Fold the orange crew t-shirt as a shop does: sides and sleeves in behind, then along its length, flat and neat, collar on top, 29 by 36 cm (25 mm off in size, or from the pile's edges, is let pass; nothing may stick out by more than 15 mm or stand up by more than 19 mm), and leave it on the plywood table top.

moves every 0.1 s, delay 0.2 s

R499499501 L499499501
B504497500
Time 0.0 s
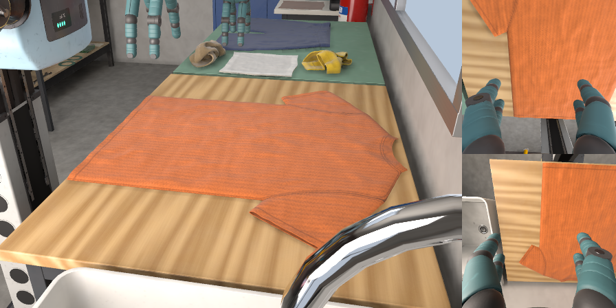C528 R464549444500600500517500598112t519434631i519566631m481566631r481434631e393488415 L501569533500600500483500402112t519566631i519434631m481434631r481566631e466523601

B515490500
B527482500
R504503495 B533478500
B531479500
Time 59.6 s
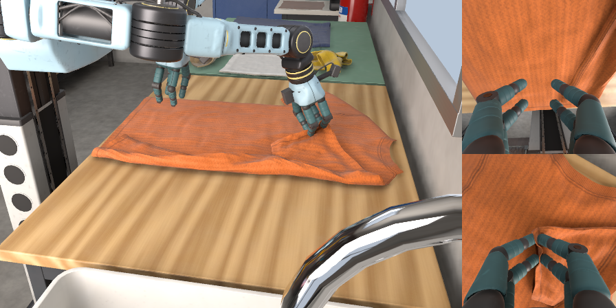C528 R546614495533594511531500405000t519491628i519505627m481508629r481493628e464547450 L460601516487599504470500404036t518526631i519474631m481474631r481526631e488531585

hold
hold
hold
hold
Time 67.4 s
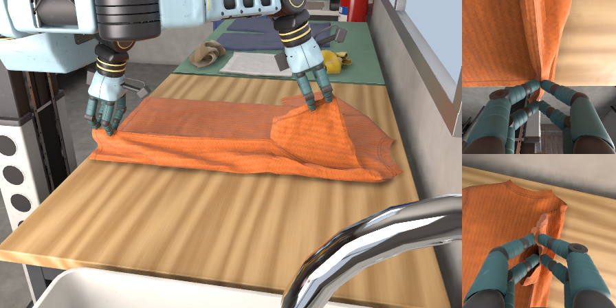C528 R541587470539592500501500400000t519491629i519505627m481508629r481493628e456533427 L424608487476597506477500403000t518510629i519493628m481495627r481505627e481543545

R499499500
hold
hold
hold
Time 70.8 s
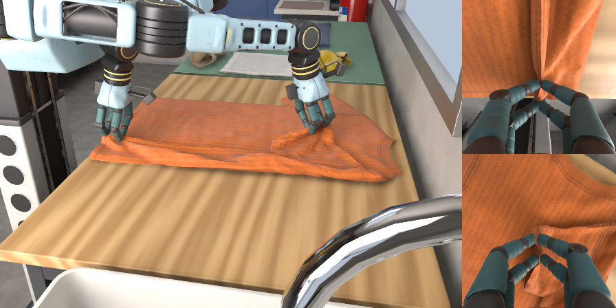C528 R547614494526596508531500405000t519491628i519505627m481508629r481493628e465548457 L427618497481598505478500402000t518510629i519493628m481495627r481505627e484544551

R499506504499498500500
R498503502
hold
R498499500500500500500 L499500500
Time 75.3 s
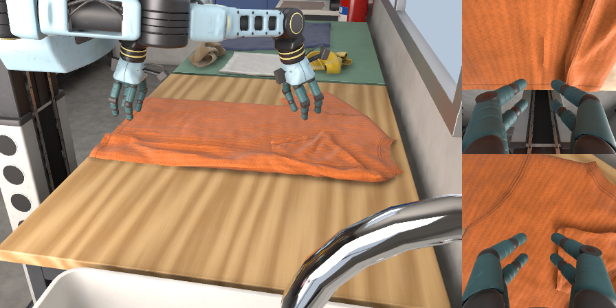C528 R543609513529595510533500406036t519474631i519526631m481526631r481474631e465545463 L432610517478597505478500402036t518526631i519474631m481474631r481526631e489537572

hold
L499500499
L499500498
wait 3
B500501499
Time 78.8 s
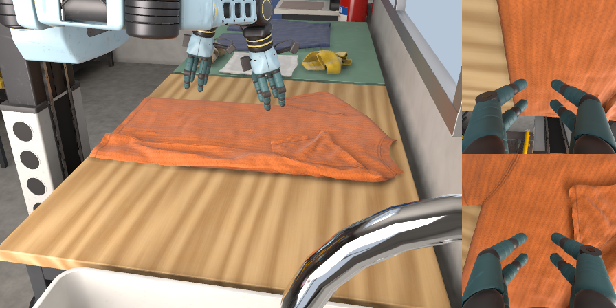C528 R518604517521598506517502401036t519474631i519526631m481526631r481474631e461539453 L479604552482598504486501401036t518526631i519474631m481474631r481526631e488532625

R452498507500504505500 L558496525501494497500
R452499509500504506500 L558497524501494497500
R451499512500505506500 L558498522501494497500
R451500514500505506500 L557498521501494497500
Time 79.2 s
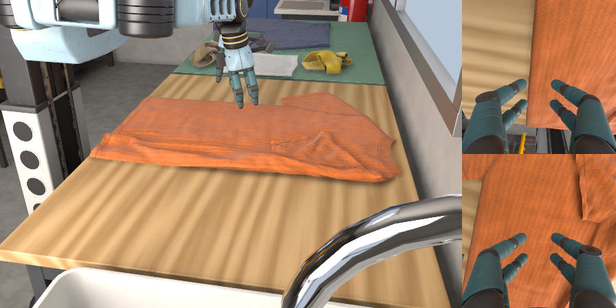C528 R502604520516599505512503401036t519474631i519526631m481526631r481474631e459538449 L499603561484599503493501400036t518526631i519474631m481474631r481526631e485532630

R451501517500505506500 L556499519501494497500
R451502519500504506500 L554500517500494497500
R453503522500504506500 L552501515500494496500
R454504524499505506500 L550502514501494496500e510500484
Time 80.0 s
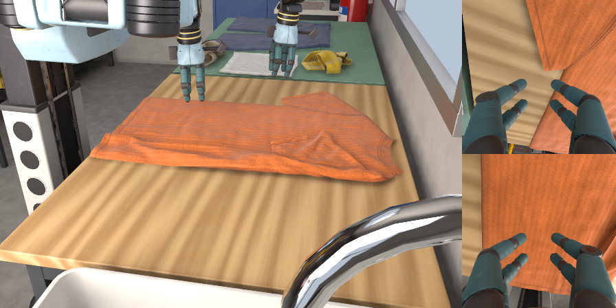C528 R472606534504600503500503400036t519474631i519526631m481526631r481474631e462539456 L535604572489599501507502400036t518526631i519474631m481474631r481526631e488533625

R467506529500504505500 L535505504501494496500
R469507529500505505500 L531506502501494496500
R472507529501505505500 L528507500501494496500
R475507528501504505500 L525508499500494497500
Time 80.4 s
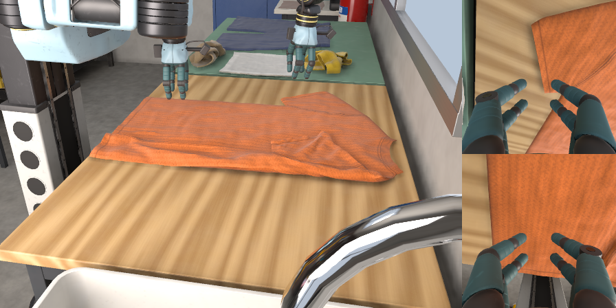C528 R459609546498600502494502400036t519474631i519526631m481526631r481474631e465543469 L550606574492600500515502401036t518526631i519474631m481474631r481526631e492535616

R477507527501504505500 L522508498500495497500
R480507526500504504500 L519508498500495497500
R483506524500504504500 L516507498501495497500
R486506522500504504500 L513507498501495497500
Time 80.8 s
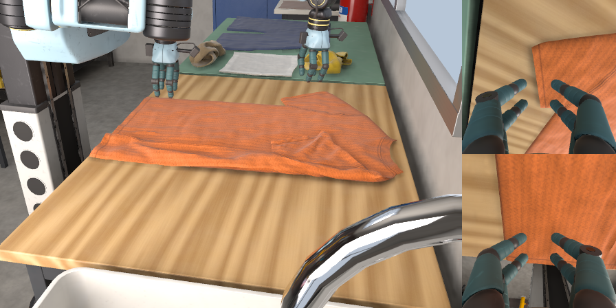C528 R451611556492600503488502401036t519474631i519526631m481526631r481474631e465547479 L559609574494600500522501402036t518526631i519474631m481474631r481526631e495538608

R488506520501504504500 L510507497501495497500
R490506518501504504500 L508508497500495498500
R492505515500503503500 L505508497500495498500
R494505513500503503500 L504507498500496498500
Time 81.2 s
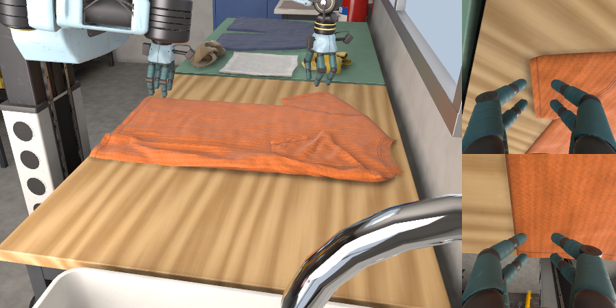C528 R447613564487599503484501401036t519474631i519526631m481526631r481474631e464549487 L563612573497600500528501404036t518526631i519474631m481474631r481526631e496541603

R496504511500503503500 L502506498500496498500
R496504509501503503500 L501505499500497498500
R497504507 L500505499500497498500
R498503505500502502500 L500504499501497499500
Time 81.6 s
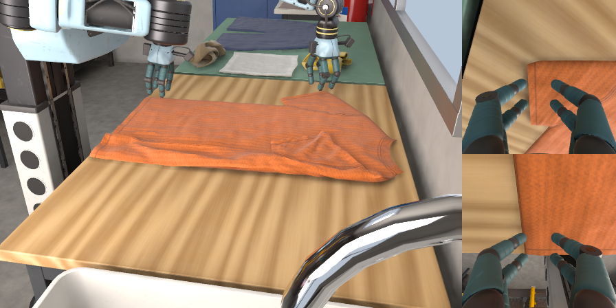C528 R445615568483599504480500402036t519474631i519526631m481526631r481474631e463551491 L565615573499600500532500405036t518526631i519474631m481474631r481526631e496543601

hold
L498501499500499499500
R499500500 L498500499
hold
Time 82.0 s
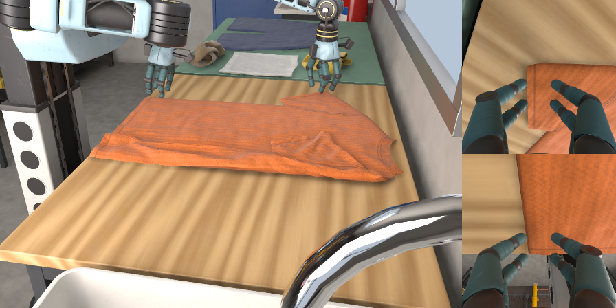C528 R445616570481598504478500402036t519474631i519526631m481526631r481474631e463552492 L566616573500600500535500406036t518526631i519474631m481474631r481526631e496543600

L498498500500500500500
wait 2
R499500498 L498499499
hold
R500500498
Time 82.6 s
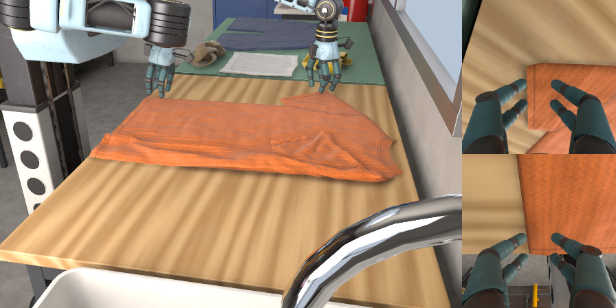C528 R445616570481598504478500402036t519474631i519526631m481526631r481474631e463552492 L565616573500600500535500406036t518526631i519474631m481474631r481526631e496543601

hold
hold
hold
R498502500 L498501500
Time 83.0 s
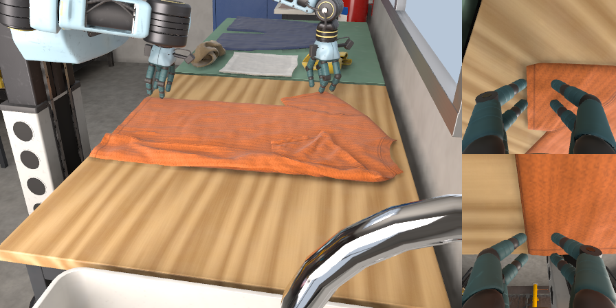C528 R445616569481598504478500402036t519474631i519526631m481526631r481474631e463552492 L565616573500600500535500406036t518526631i519474631m481474631r481526631e496543601

R498503500 L499503500
R498505500 L499505501
R499506500 L499507501
R498507500 L499508501
R498508500 L499508500
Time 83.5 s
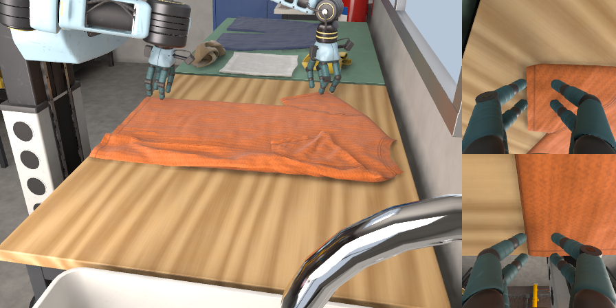C528 R445618569481598504478500402036t519474631i519526631m481526631r481474631e463553492 L566618573500600500535500406036t518526631i519474631m481474631r481526631e496545600

R498508500 L499508500
R499508500 L499508500
R499506500 L499507501
R499505500t500501500i500498500m500499500r500502500 L499505501
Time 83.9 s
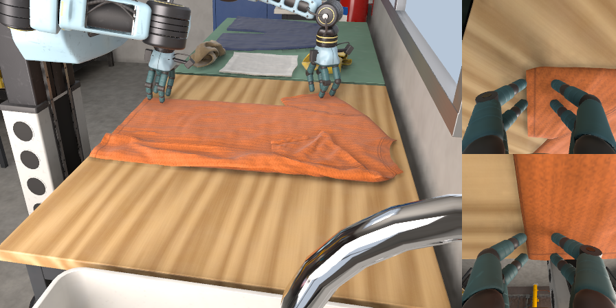C528 R445620570481598504478500402036t519474631i519526631m481526631r481474631e462554493 L566621573500600500535500406036t518526631i519474631m481474631r481526631e496546599

R499503499t500504499i500493498m500493498r500507498 L499502499t500496500i500507499m500507499r500493499
R499503498t500508498i500487497m500487497r500513497 L499502499t500490498i500517496m500516496r500484496
R499503497t500515496i500477493m500478493r500522493 L499502498t500482494i500528489m500528489r500472489
R498503496t500521492i500470487m500471487r500529486 L499501498t500477490i500534483m500533483r500466483
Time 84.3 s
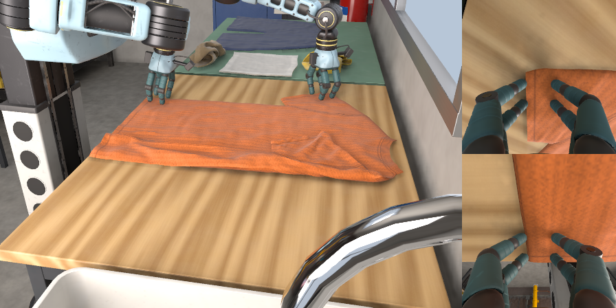C528 R445621570482598504478500402035t519474631i519526631m481525631r481475631e462554493 L566622574500600500535500406034t518525631i519474631m481474631r481526631e496548597

R498502496t500519493i500473488m500475488r500526487 L499500498t500483494i500523489m500523489r500476489
R498500496t500511497i500485494m500485494r500515493 L499499497t500492498i500510496m500513495r500487495
R498499496t500504500i500495499m500493498r500508498 Lt500494499i500507498m500510497r500490497
R498500496t500499502i500503503m500501502r500500502 L499499496i500507498m500510497r500490497
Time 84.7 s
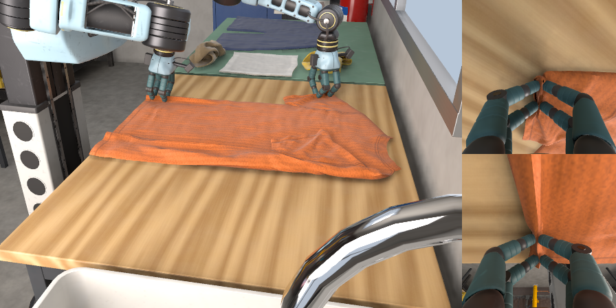C528 R445622569482598504478500402001t519489627i519506625m481508626r481492626e462555492 L567623573500600500535500406000t518511627i519495625m481492626r481508626e496548596

R498500496t500501501i500500502m500499501r500502501 L499499496t501494499m500509497
Rt500503500i500498500m500496499r500504499 L499499496t501492498i500510496m500512495r500488495
R498501496t500507498i500492497m500491497r500509496 L499500497t500490496i500513494m500515493r500485493
R498501496t500510497i500488495m500487495r500513494 L499500497t500487494i500518491m500520490r500480490
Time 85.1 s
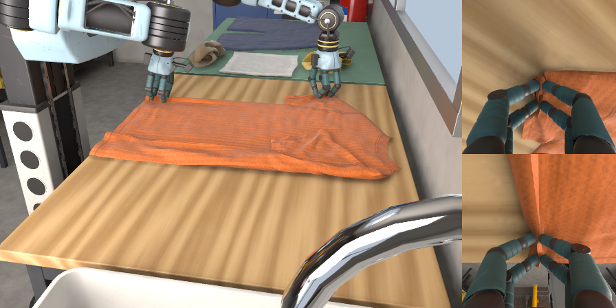C528 R444622568482598504478500402003t519488629i519508628m481509628r481492628e462555491 L567623572500600500535500406001t518511628i519494627m481491628r481508628e496549594

R498501495t500515493i500479488m500478488r500522487 L499500496t500482490i500525484m500527483r500473483
R499501495t500519490i500474483m500473482r500528482 L499500495t500480490i500526483m500529482r500472482
R499501495t500521488i500471480m500470479r500531479 L500500495t500479489i500527482m500530480r500471480
R499501495r500531478 L500500496r500470480
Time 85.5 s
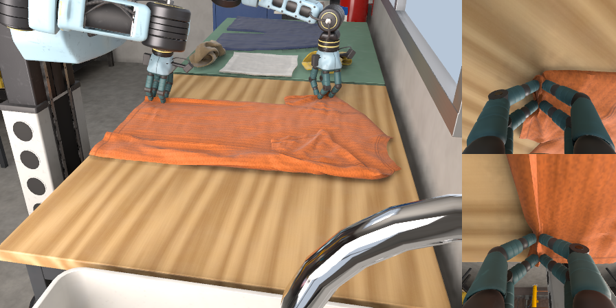C528 R444622567482598504478500402000t519490629i519506628m481508628r481492629e463554490 L567623571500600500535500406000t518510628i519494627m481492628r481508628e496549592

Rt500521488 Li500528481
R499501497 L498500498
hold
hold
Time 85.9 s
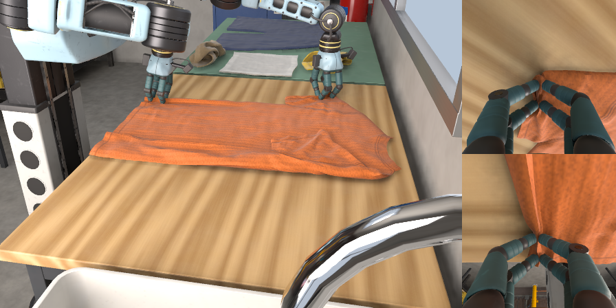C528 R444622566482598504478500402000t519490629i519506628m481508628r481492629e463554489 L568623570500600500535500406000t518510629i519494627m481492628r481508628e495550589

Lr500470479
hold
hold
R499500499 L498496499501500498500
R499499499 L498491499502500497500
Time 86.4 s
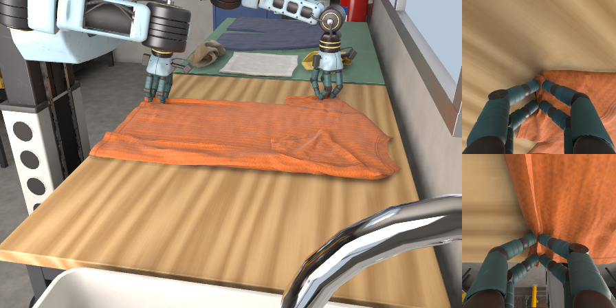C528 R444622566482598504478500402000t519490629i519506628m481508628r481492629e463554489 L568623570500600500535500406000t518510629i519494627m481492628r481508628e495550589

R499497499500500501500 L498487499502500495500
R498496499 L497485498502501494500
R498495498t500516492i500477486m500476485r500525485 L496483496502501494500
R498495498501500501500t500511495i500485492m500484491r500517491 L495482495502502494500
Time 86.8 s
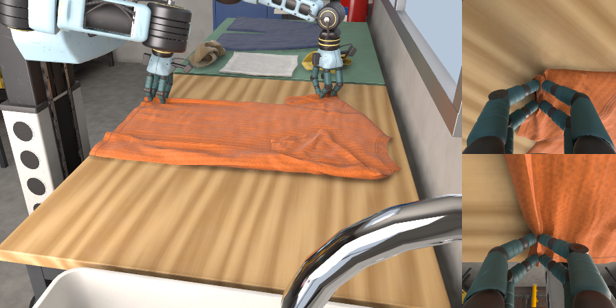C528 R444622565481598504478500402000t519490629i519506628m481508628r481492629e463554489 L568620569504600502535500406000t518510629i519494627m481492628r481508628e496547594

R499495497t500508497i500489495m500488494r500513494 L496481493502502494500
R499495497 L496480492503503493500
R499494496500500501500 L496480490503504493500
R498494496 L495479489503505492500
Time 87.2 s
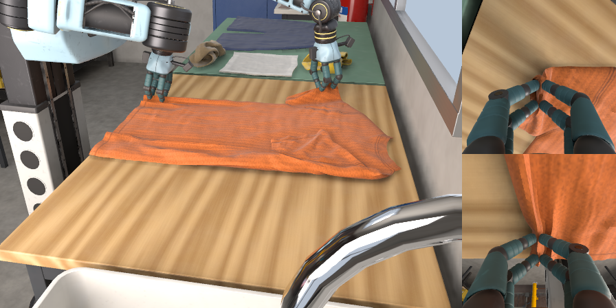C528 R444620565480598505478501402001t519490629i519507628m481508628r481492629e463554487 L567613567513599505532500405000t518510629i519494627m481492628r481508628e496540603

R498494495500500501500 L495479486502506492500
R497494494 L495479484502506492500e499484503
R498494493500500501500 L494479482502507493500
R498494493 L494479480502508493500
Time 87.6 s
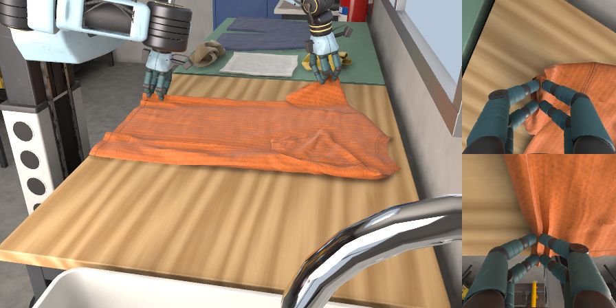C528 R443618563479598505478500402001t519490629i519507628m481508628r481492629e464553486 L566606563523597506526500403000t518510629i519494627m481492628r481508628e495534606

R497494492500500501500 L494480477502509493500
R497494492 L493480475501510493500t500479488
R498494491500500501500 L493481473501511494500
R497494490 L492482471501512494500
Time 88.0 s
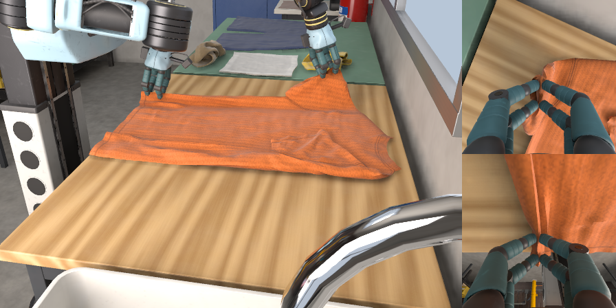C528 R443616561478597505478500402001t519490629i519507628m481508628r481492629e464552484 L565600557531595506517500401000t518510629i519494627m481492628r481508628e494530606

R497495489500500501500 L492483469500513495500
R497496488 L492484468500514495500
R497496488 L492486467500514496500
R497496488 L492488465500515497500
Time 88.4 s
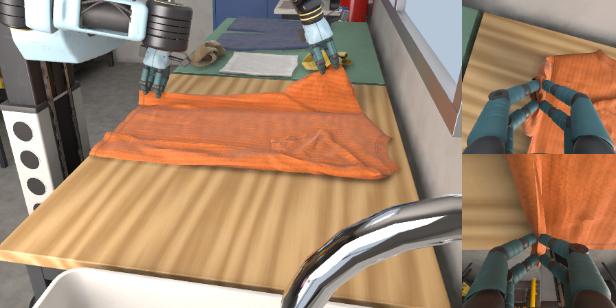C528 R442614557477597505478500402001t519490629i519507628m481508628r481492629e464551479 L562593545539592500500500400000t518510629i519494627m481492628r481508628e494526604

R496496488 L491490464500515498500
R496497487 L491492463499515499500
R497498487 L491495464500515500500
R497498487 L492497463500515501500
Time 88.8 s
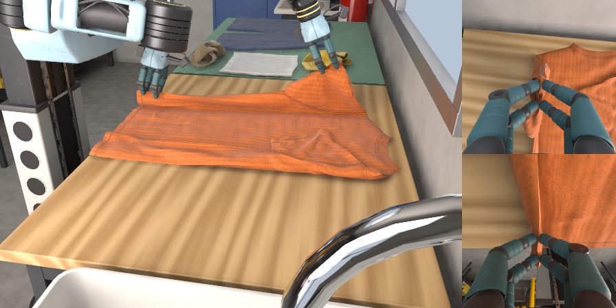C528 R441613553477597505478500402001t519490629i519507628m481508628r481492629e464551475 L559590533541591493482500402000t518510629i519494627m481492628r481508628e495526600

R497499488 L492499464500515502500
R496499488 L492501464500515503500
R496500488 L492502465501515503500
R497501489 L492505466501514503500
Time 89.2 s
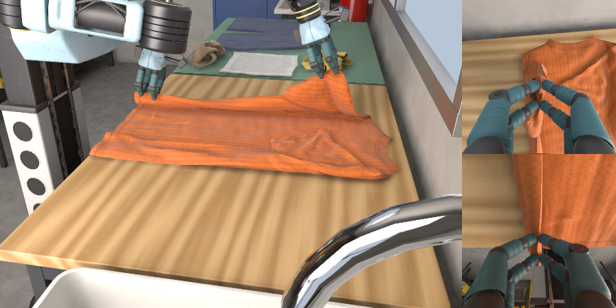C528 R440612549477597505478500402001t519490629i519507628m481508628r481492629e464550471 L557589520537592486465500406000t518510629i519494627m481492628r481508628e496527592

R497502489 L493507468501514502500
R497502490 L493509470501513502500
R497502490500500499500 L493511472501512502500
R497502491 L494512474501511502500
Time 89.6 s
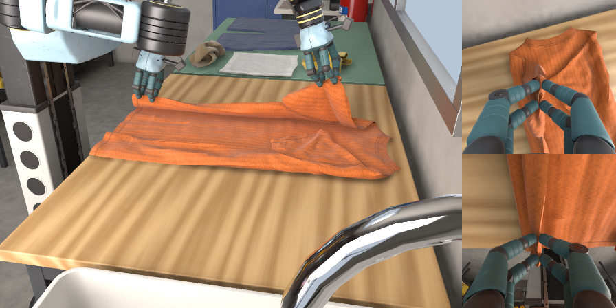C528 R440613545477597505478500402001t519490629i519507628m481508628r481492629e464550468 L554592509531593482449500414000t518510629i519494627m481492628r481508628e495531583

R497503492 L494513476501510501500
R497504493499500499500 L494514478501509501500
R498504493 L495515480500508501500
R498504494 L496516483500508501500
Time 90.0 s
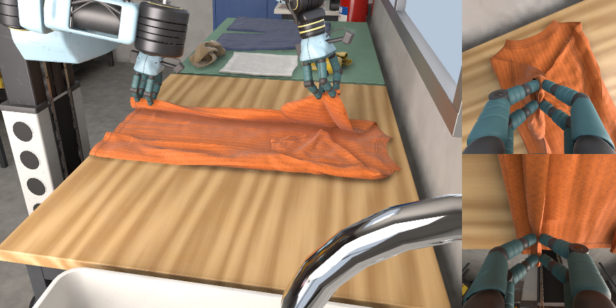C528 R439614542478597505478500402001t519490629i519507628m481508628r481492629e463550465 L552597500526594480439500421000t518510629i519494627m481492628r481508628e494535574

R498504495500500499500 L496516485500507500500
R498504496 L496517487501506500500
R498504496500500498500 L496516489501504500500
R498504497 L496517491501504500500
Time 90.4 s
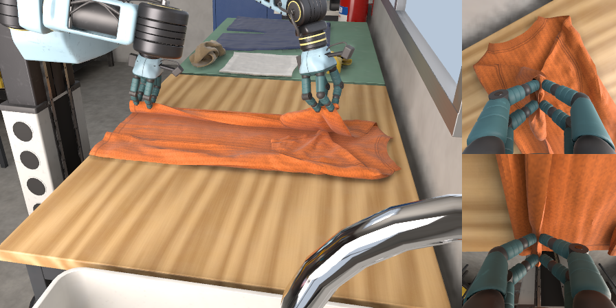C528 R439615540479598505478500402001t519490629i519507628m481508628r481492629e463550464 L551603494523595478432500426000t518510629i519494627m481492628r481508628e492540566

R499504498 L497516493500503500500
R499504499 L497516495
R499504499500500499500 L498515497500502500500
R498504499 L498514498
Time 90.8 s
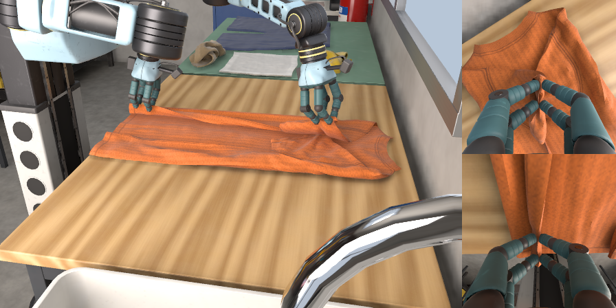C528 R438617539480598505478500402001t519490629i519507628m481508628r481492629e463550463 L550609491522595478430500429000t518510629i519494627m481492628r481508628e489544561

R498503499 L499512499
R499503500500500499500 L498511500
L498507501
hold
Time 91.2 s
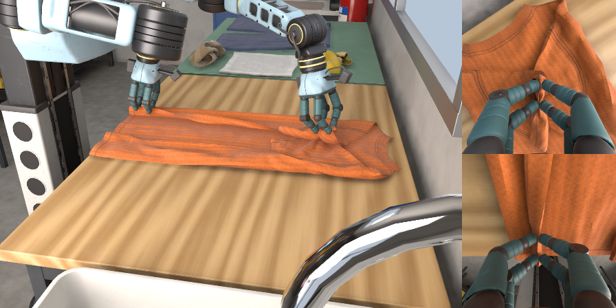C528 R438618539481598505478500402001t519490629i519507628m481508628r481492629e463551463 L550614490522595478429500430000t518510629i519494627m481492628r481508628e487547558

hold
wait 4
R499500501 L498499502
hold
hold
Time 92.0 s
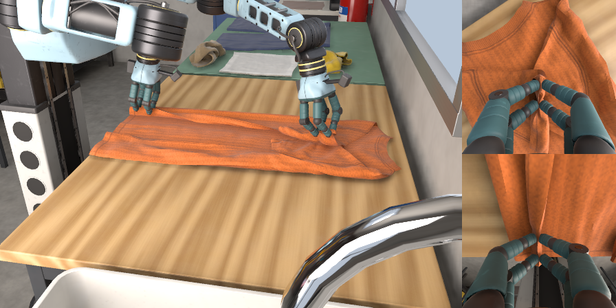C528 R438619539482598505478501402001t519490629i519507628m481508628r481492629e463551463 L550615490522595478429500430000t518510629i519494627m481492628r481508628e487548558

hold
hold
L498500501501500501500t500481490i500525484m500527482r500473482
Rt500506498i500493497m500492497r500509496 L498501501t500486494i500518491m500520489r500480489
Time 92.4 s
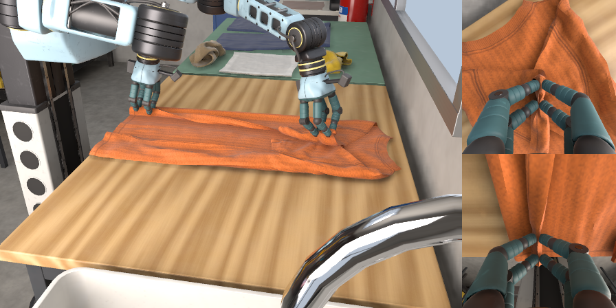C528 R438619539481598505478501402001t519490629i519507628m481508628r481492629e463551464 L550615491522595478429500430000t518510629i519494627m481492628r481508628e487547558

R499500500499500500500t500498501i500503501m500502501r500499501 L498502500502500501500t500488495i500515492m500517491r500483491
R499499501497500501500t500494502i500509502m500508502r500492502 L498501501502500501500t500492497i500509496m500512495r500488495
R499499502494500501500t500490502i500513503m500512503r500488503 L497501501t500502500i500496501m500498500r500502500e485505479
R500499503492500501500t500491501i500513502m500512502r500488502 Lt500509502i500487504m500489503r500511503e490504487
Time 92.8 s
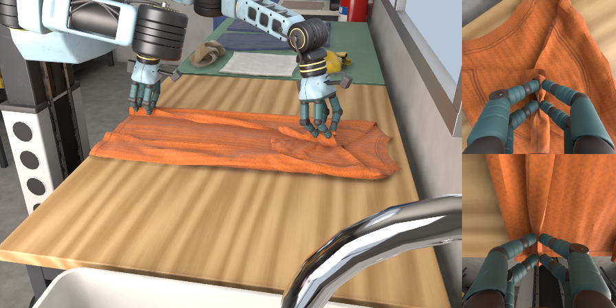C528 R438619539481598504478500402003t519489630i519508629m481508629r481491629e463551464 L550615490520596480429500430000t518510629i519494627m481492628r481508628e485548555

R500498504492500501500i500508501 Lt500510502i500485504m500487503r500513503
R500498504492500501500t500495500i500506500m500506500r500494500 L497499502500500500500t500513502i500484503m500485503r500515502
R499498504492500502500t500495500i500505500m500506500r500494500 Lt500507501i500491501m500492501r500508501
R499499503491500502500t500495500i500505500m500505500r500495500 Lt500506500i500493500m500493500r500507500
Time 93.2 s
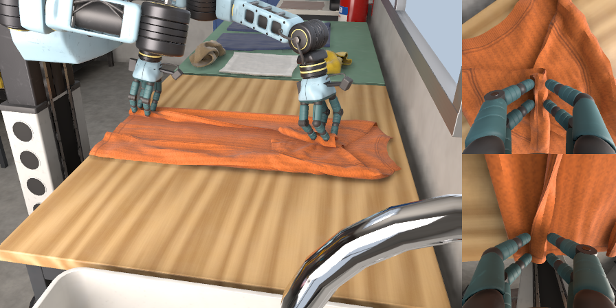C528 R439618540479598494478490403026t519479631i519521631m481521631r481479631e464550470 L550616490520596480429500430023t518520631i519481631m481481631r481519631e480550549

R499499503491500502500
R500499503492500501500m500502500
R500498503492500501500
R499499500
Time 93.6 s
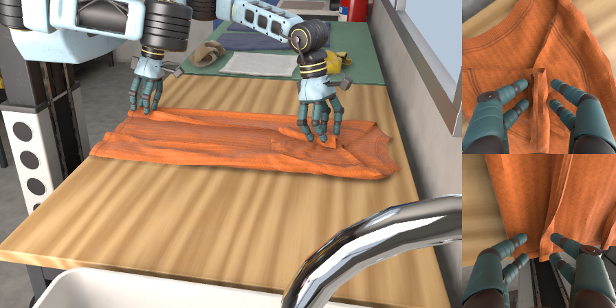C528 R439618541477596484479479405035t519474631i519526631m481525631r481475631e465550476 L550616490520596480429500430035t518526631i519474631m481475631r481525631e480550549

R498500496
R497500492
R497500490
R496499488
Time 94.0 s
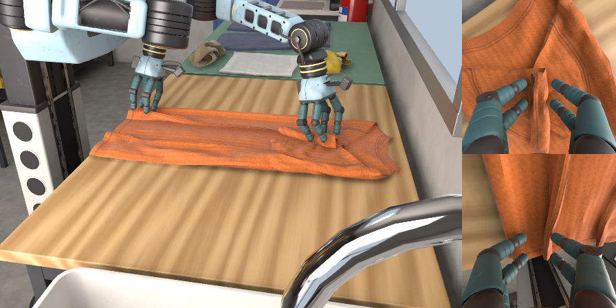C528 R438618540476595480479475406036t519474631i519526631m481526631r481474631e465550478 L550616490520596480429500430036t518526631i519474631m481474631r481526631e480550549

R497499487
R496499487
R496499486
R496499486
